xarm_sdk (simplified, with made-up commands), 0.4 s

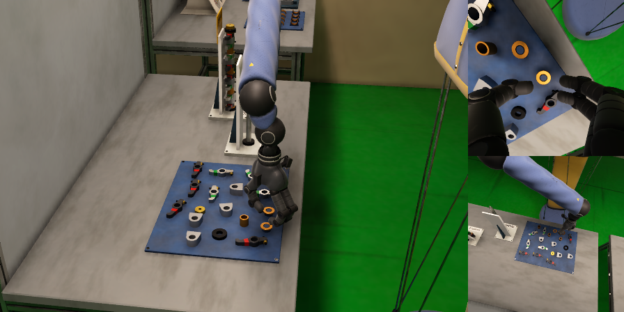R 591 -5 52, -1 0 -100, -66 75 0, 42, tips 0 -33 159, 15 32 160, -15 31 160. Base. Camera 666 1321 1022, 1 -86 -51, -100 -1 0
arm.set_servo_cartesian([590.6, -5.1, 51.6, 179.9, -0.5, -138.4])
arm.set_gripper_position(233)
arm.move_thumb(0.0, -33.0, 158.8)
arm.move_index(15.2, 31.5, 160.1)
arm.move_middle(-15.2, 31.1, 160.0)
base.move(0.0, 0.0, 0.0)

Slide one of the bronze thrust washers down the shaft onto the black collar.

arm.set_servo_cartesian([590.9, -5.8, 48.6, 179.9, -0.2, -138.5])
arm.set_gripper_position(235)
arm.move_thumb(0.0, -33.2, 158.9)
arm.move_index(15.2, 31.8, 160.2)
arm.move_middle(-15.2, 31.3, 160.1)
base.move(0.1, 0.1, 0.0)
